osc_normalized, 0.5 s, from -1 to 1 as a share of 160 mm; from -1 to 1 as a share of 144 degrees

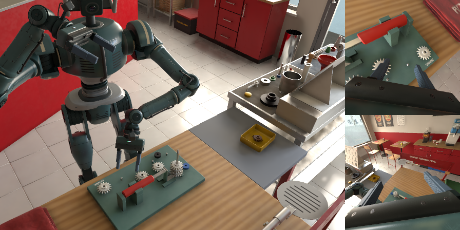R 438 -87 587, 70 62 -37, 70 -70 14, 110. L 458 -38 83, 48 -37 -79, -60 -80 1, 67. Base. Camera 1228 -327 977, -67 43 -61, 50 86 5

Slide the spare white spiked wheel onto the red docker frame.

[0.000, 0.000, 0.000, 0.000, 0.000, 0.000, -1.00, 0.084, -0.619, -0.071, -0.001, 0.000, -0.061, -0.22, 0.000, 0.000, 0.000]
